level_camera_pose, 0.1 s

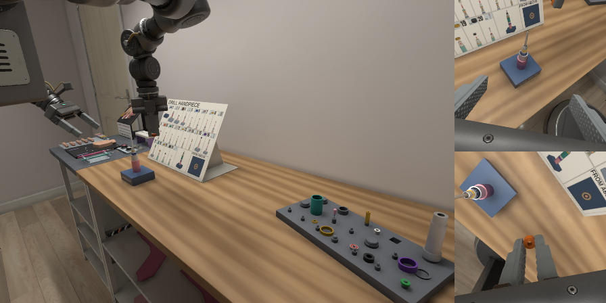R -262 196 849, 0 100 0, 96 0 26, 14. L -506 180 883, 74 68 -1, -2 0 -100, 110. Camera 390, -2 31 95, 100 5 0
R435549462500600500596500526014 L373545471574568499498500400110

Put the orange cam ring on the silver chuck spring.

R422547468500600500598500519011
